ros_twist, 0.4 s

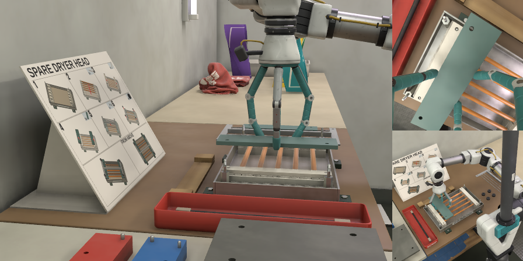R 443 128 90, 0 -1 -100, 3 -100 1, 69, tips 0 -46 200, 33 19 199, -33 19 199. Camera 368 1149 325, 22 -95 -21, -97 -23 0

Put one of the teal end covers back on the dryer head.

twist: {linear: {x: -0.008, y: 0.077, z: -0.021}, angular: {x: 0.00, y: 0.00, z: 0.00}}
gripper: {position: 0.053}
thumb: {thumb_x: 0.000, thumb_y: 0.000, thumb_z: 0.000}
index: {index_x: 0.000, index_y: 0.000, index_z: 0.000}
middle: {middle_x: 0.000, middle_y: 0.000, middle_z: 0.000}
